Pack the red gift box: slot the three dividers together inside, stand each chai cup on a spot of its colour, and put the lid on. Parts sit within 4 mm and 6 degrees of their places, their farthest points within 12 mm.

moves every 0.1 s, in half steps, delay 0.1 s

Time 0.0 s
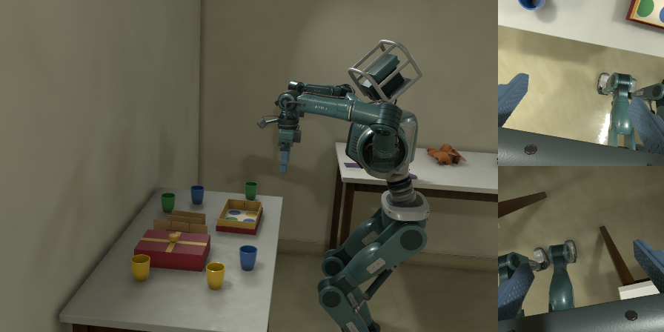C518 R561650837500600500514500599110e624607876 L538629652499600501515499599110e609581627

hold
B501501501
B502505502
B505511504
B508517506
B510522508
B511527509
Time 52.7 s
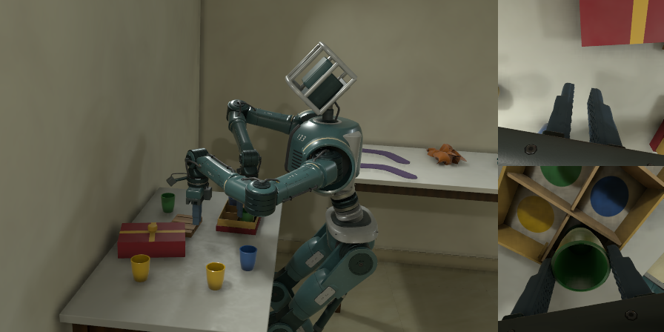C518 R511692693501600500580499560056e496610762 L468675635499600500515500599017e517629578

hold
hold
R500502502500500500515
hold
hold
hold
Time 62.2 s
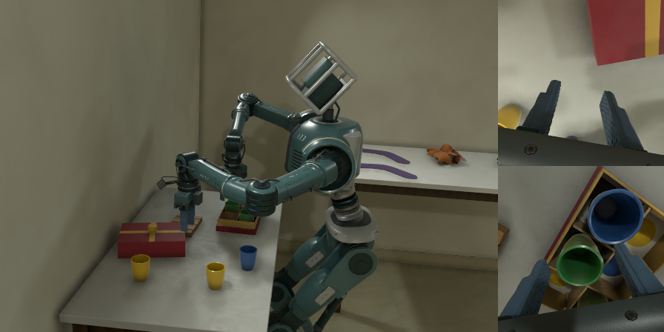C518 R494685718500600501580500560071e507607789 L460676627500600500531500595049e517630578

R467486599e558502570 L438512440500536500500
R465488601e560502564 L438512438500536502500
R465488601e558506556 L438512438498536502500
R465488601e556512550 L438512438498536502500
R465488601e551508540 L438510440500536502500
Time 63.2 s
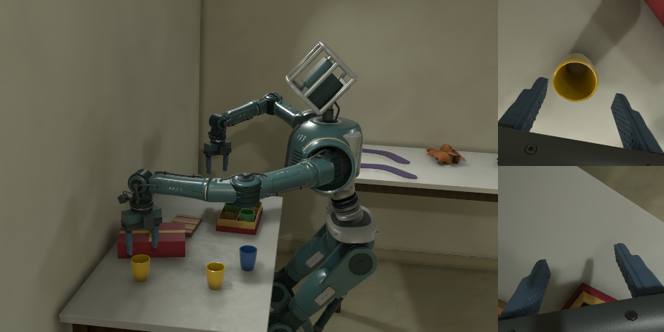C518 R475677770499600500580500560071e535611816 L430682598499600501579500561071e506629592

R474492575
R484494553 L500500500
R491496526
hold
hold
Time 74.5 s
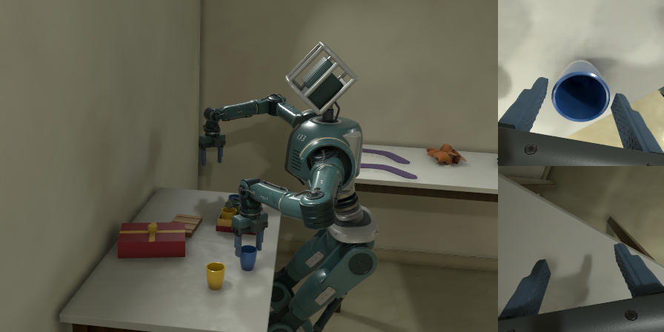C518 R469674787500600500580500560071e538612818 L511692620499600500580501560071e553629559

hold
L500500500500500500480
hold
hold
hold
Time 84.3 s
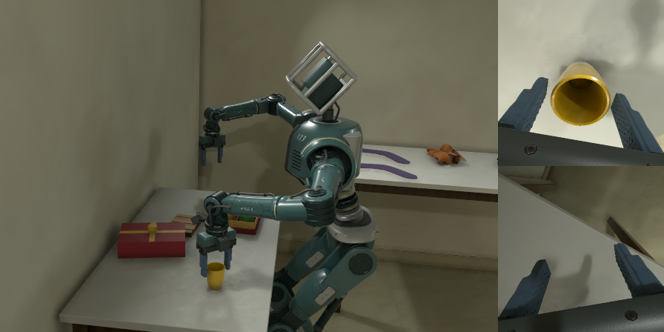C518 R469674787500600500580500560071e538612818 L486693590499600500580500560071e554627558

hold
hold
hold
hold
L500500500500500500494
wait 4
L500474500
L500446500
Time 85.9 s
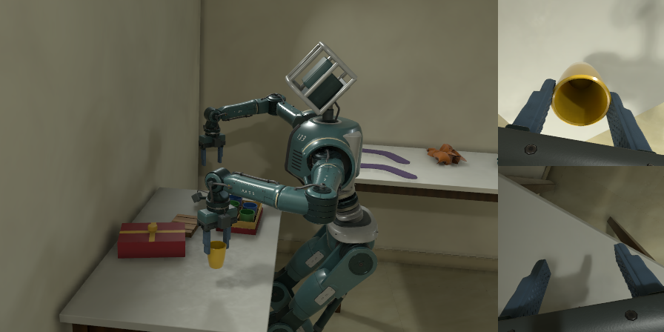C518 R469674787500600500580500560071e538612818 L487675593499600500580501560055e554624558

L519490603
L521500609
L521500611e433500524
L523500613
L523500613
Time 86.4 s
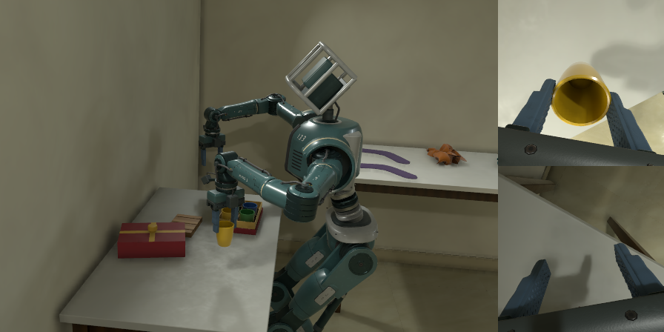C518 R469674787500600500580500560071e538612818 L492671619499600500580501560055e541625562

L523500611
L521500611
L523500611
L523500613e413496583
L523498611
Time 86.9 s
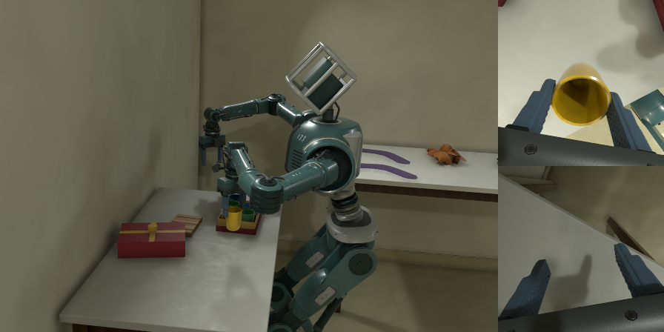C518 R469674787500600500580500560071e538612818 L498671649499600499580501560055e518627577

L521498611
L521500611
L521500611
L521500611
L521498613e462490615
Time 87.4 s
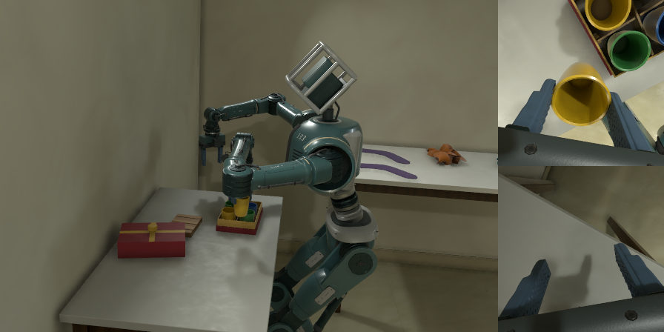C518 R469674787500600500580500560071e538611818 L504671678499600499580501560055e499626604

Re500502500 L521498613
L523498611
L523498611
L523504609
L519502601
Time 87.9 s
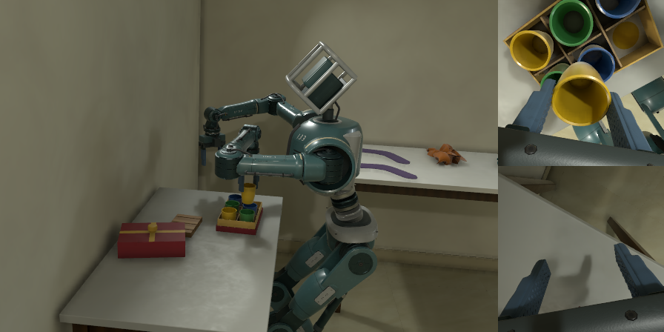C518 R469674787500600500580500560071e538611818 L510671708500600499580501560055e493623635

L517504588
L510518560
L505530532
L500522512
hold
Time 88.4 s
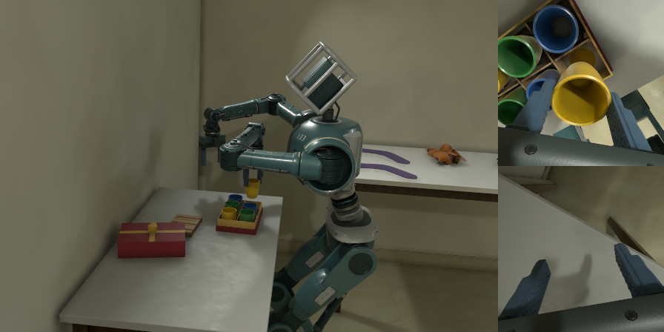C518 R469674787500600500580500560071e538611818 L514674727500600500580501560055e495625655

L500500500
hold
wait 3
L500498498
hold
hold
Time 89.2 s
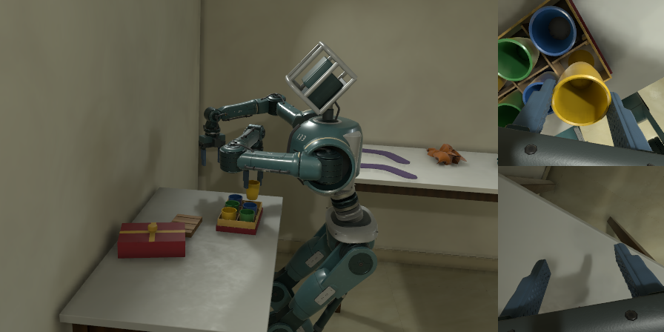C518 R469674787500600500580500560071e538611818 L514675727500600500580500560055e495626655

hold
L500518500
L502536500
L502550498
L502554500
L500552500
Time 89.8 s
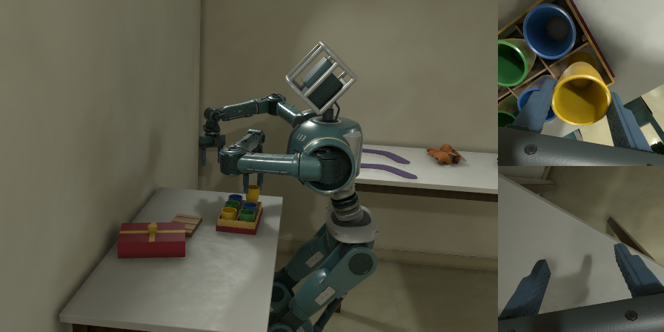C518 R469674787500600500580500560071e538611818 L514682727500600500580500560055e495629654

L502546500
L500532500
L500520500
L500510500
hold
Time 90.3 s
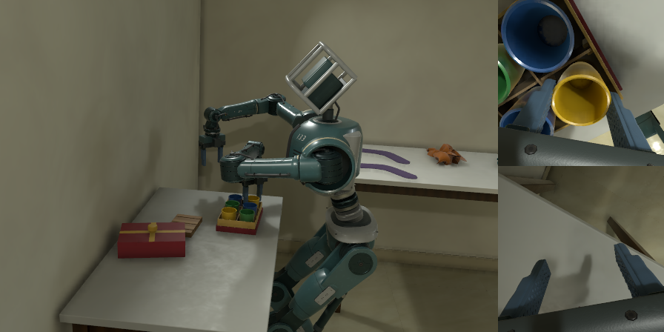C518 R469674787500600500580500560071e538611818 L514692727500600500580500560055e496634654

hold
L500502500500502500516
hold
L500500500500500500500
hold
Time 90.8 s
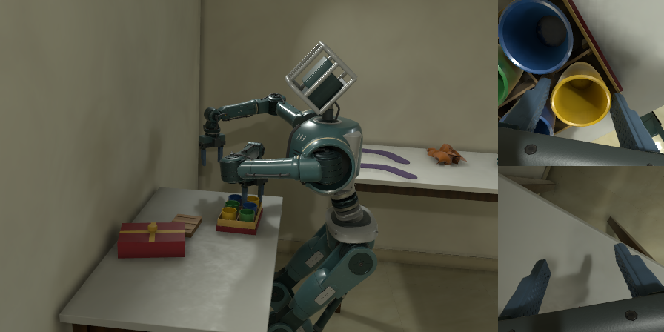C518 R469674787500600500580500560071e538611818 L514693727500600500581500559070e496635654

hold
hold
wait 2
L500478500
L496454496500500500477
L482442485
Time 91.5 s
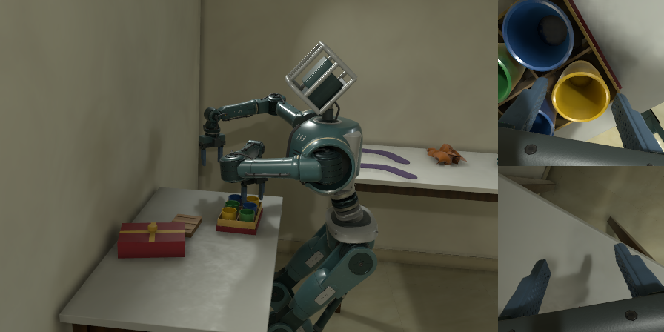C518 R469674787500600500580500560071e538611818 L514690727500600500580500559071e496634654

L465446469
L444466450
L432486436
L422498428
L420498426e496488422
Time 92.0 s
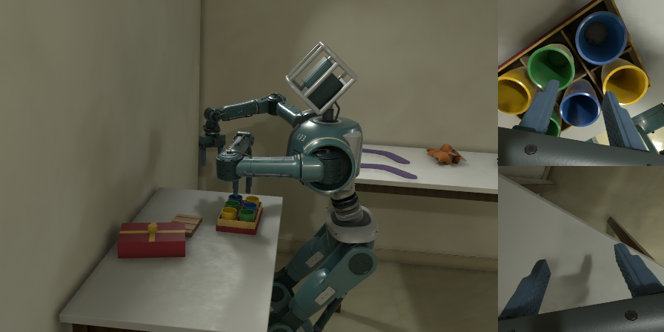C518 R469674787500600500580500560071e538611818 L504680718500600500580500559048e493629643

L418498424
L418498424
L420500424
L420500424
L420498424
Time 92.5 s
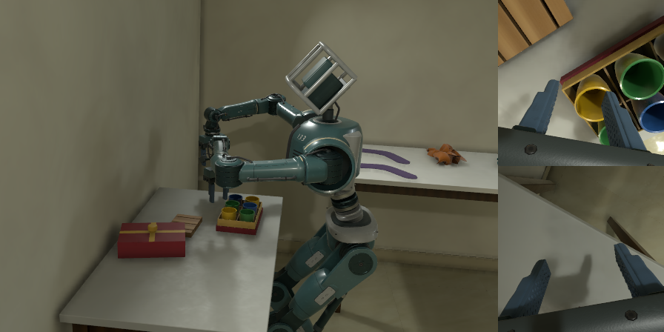C518 R469674787500600500580500560071e538612818 L480680696500600501580500559048e493627623

L418498424
L418498424
L418498424
L418498426
L418498424e505490482
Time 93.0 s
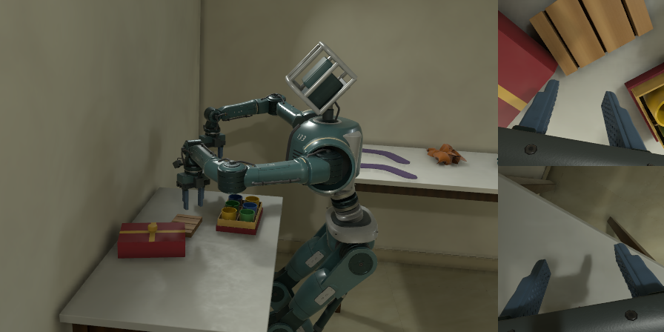C518 R469674787500600500580500560071e538612818 L459679676500600501580500559048e496627611

L420498424498500502500
L418498424
L420498426
L422496430
L438496444
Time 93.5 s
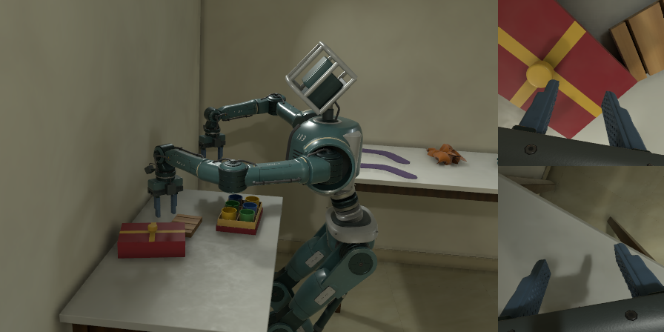C518 R469674787500600500580500560071e538611818 L437678656500600500580500559048e497626609

L457498461
L477500481
hold
hold
hold
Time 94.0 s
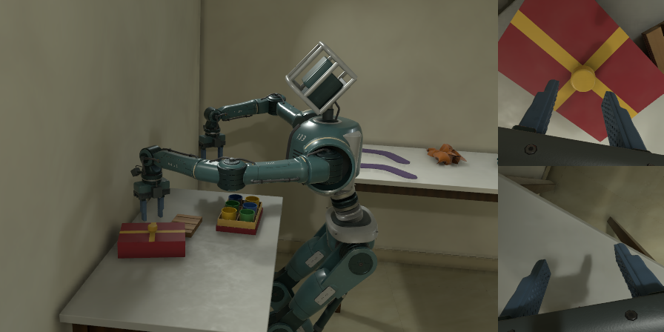C518 R469674787500600500580500560071e538611818 L429678649500600501580500559048e496626613

hold
hold
L500516502
L500532504
L500542506
L500542504
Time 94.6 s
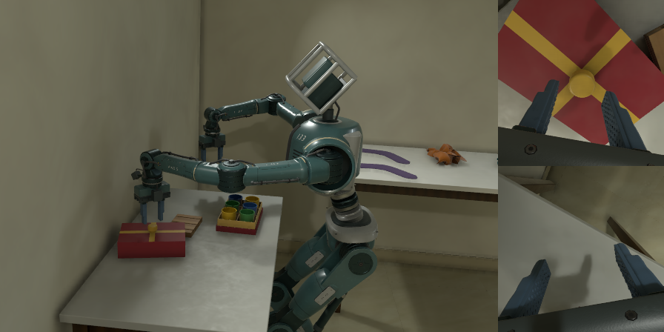C518 R469674787500600500580500560071e538611818 L429682650499600500580500559048e496627613

L500538502
L500532500
L500518500
hold
hold
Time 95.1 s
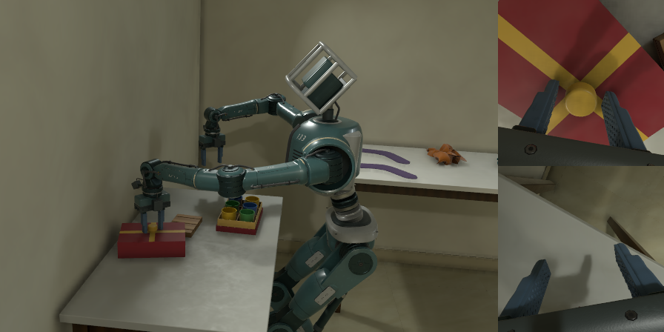C518 R469674787500600500580500560071e538611818 L429690650500600500580500559048e496632614

L500500500500500500473
hold
hold
hold
hold
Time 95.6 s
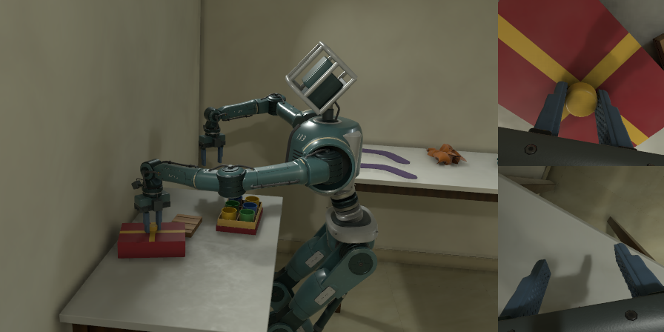C518 R469674787500600500580500560071e538611818 L429690650499600500580500559031e496632614

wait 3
L500474500e500480496
L500444500
L498414500
L502404502500498498500
L514412514500492498500
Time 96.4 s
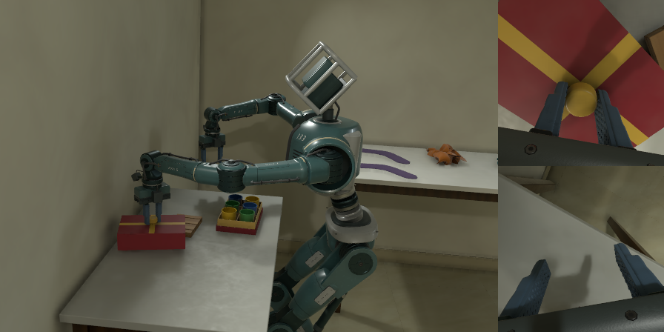C518 R469674787500600500580500560071e538611818 L429680650499600500580500559030e496626613

L531436527500484500500
L551466544500474500500e509480478
L568488556500466500500
L578498564500462500500
L580498566502460500500
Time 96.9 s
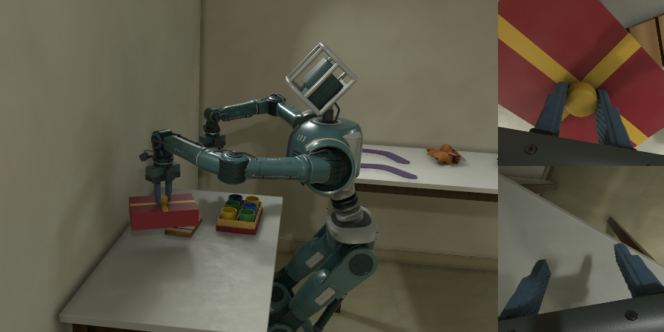C518 R469675787500600500580500560071e538612818 L438666657499600500571500570030e497619610

L580500568502460498500
L580500568500460498500
L580500570500460498500
L582500568500460500500
L582500568500460500500e493496524
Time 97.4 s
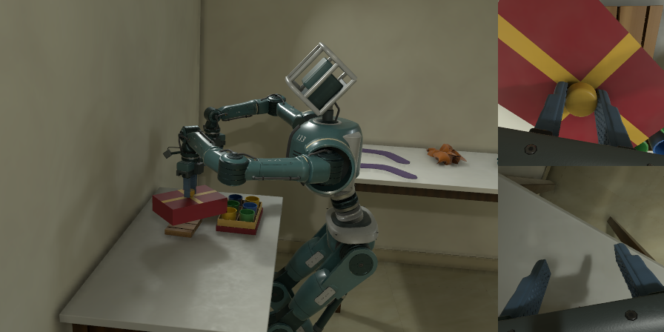C518 R469674787500600500580500560071e538612818 L461666676499600500538501592030e496620610

L580500568500458500500e491494532
L580498568502458498500e491490538
L580500568502460498500e491492544
L580498568500460500500e490498554
L580498566500460500500e492494556
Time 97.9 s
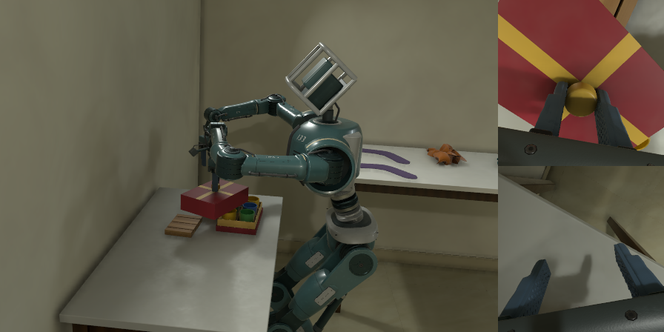C518 R469675787500600500580500560071e538612818 L482666694500600500502500600030e494619620

L578498564500460500500e494494562
L572502560500462500500e498494562
Re502498500 L558504548500470500500e498496552
L541512533500480500500
L521514517
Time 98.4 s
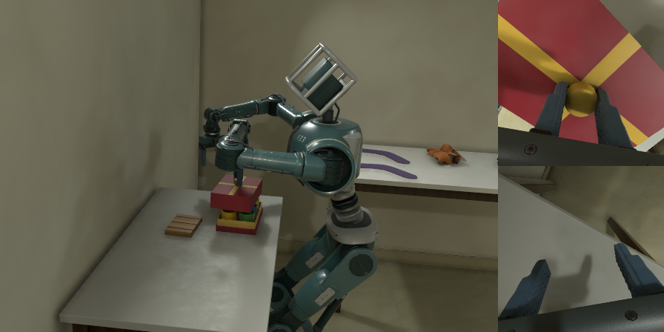C518 R469675787500600500580500560071e538612818 L501667709499600499469501595030e493618635

L506518506
L500516500
L500512498
L500506498500498500500
L498502500
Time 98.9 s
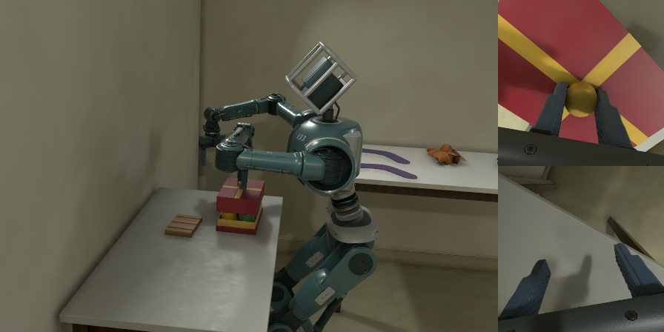C518 R469674787500600500580500560071e538611818 L504671711499600499466501594030e493619637

hold
hold
L500510500
L500522500500502500500
L502530500
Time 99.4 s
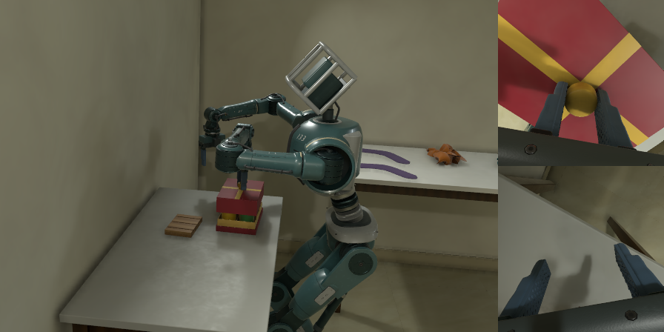C518 R469674787500600500580500560071e538611818 L503672711499600499465501594030e493620637

L502528500
L500522502
L500516500
L500512500
L500512500
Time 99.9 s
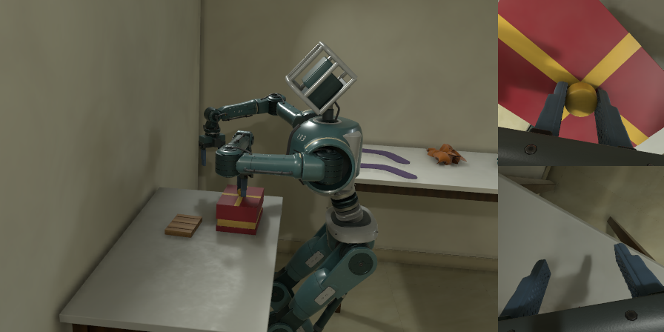C518 R469674787500600500580500560071e538611818 L504679712499600499465501594030e493624638

hold
hold
hold
L500512500
L500524500
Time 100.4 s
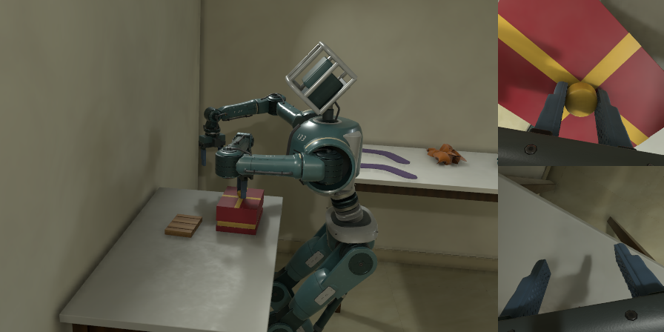C518 R469674787500600500580500560071e538611818 L504680712499600499465501594030e493625638

L500528500
L500524500
L500520500
L500516500
L500514500
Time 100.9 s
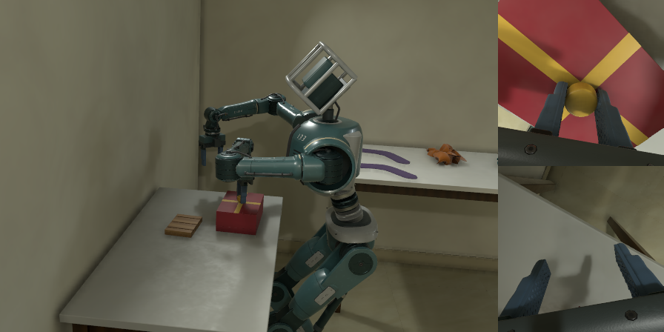C518 R469674787500600500580500560071e538611818 L504685712499600499465500594030e493627638

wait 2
L500508500
L500502500500500500520
hold
L500500500
R500498500
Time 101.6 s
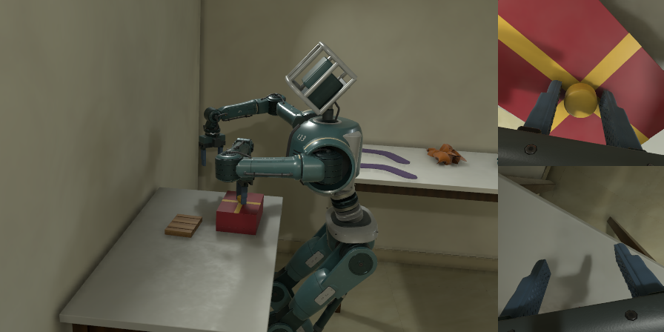C518 R469675787500600500580500560071e538611818 L503685712499600499465500594047e493628638

L500494500
L500472500
L500448498
Re500500500 L500428484e500456486
L499426466
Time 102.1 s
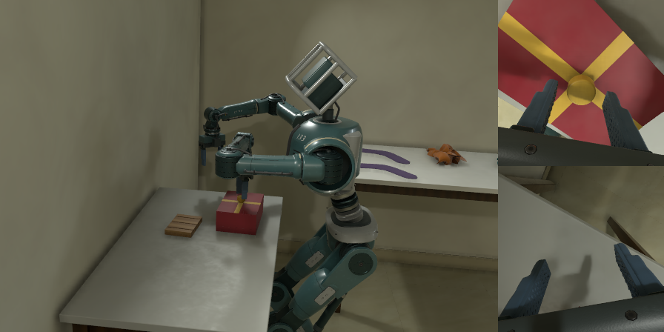C518 R469674787500600500580500560071e538611818 L504678711499600499465500594050e493625637

L498440436
L499460410
L499472394
L499476392
L499480412
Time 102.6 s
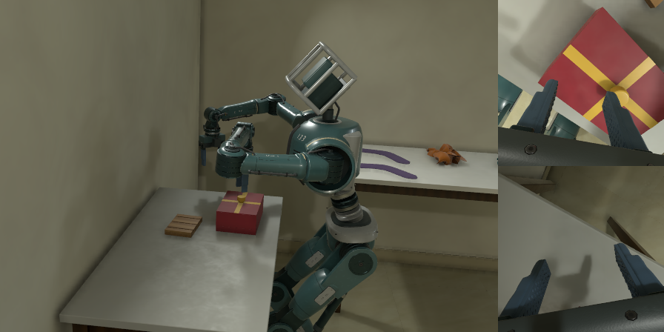C518 R469674787500600500580500560071e538611818 L503665690499600500465500594050e494618619

L500486436
L501494468498500498500
L500498488
hold
hold
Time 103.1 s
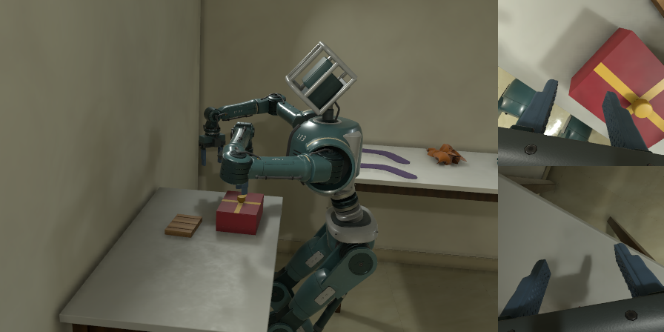C518 R469674787500600500580500560071e538611818 L503663679499600499465501594050e499617605

hold
hold
hold
hold
hold
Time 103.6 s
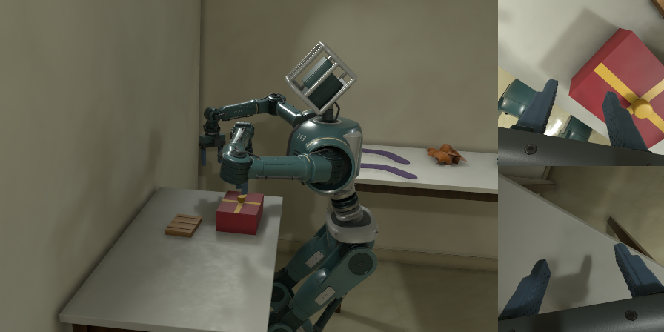C518 R469674787500600500580500560071e538611818 L503663679499600499465501594050e499617605

hold
hold
hold
hold
hold
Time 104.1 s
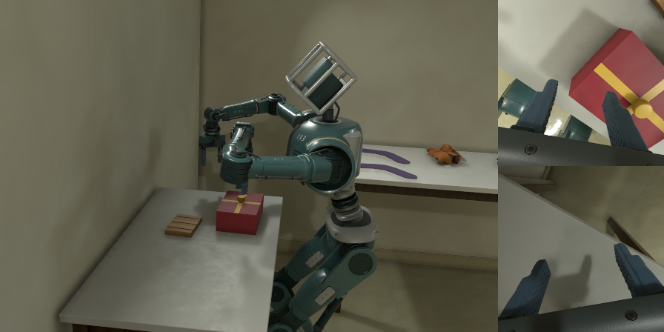C518 R469674787500600500580500560071e538611818 L503663679499600499465501594050e499617605

done
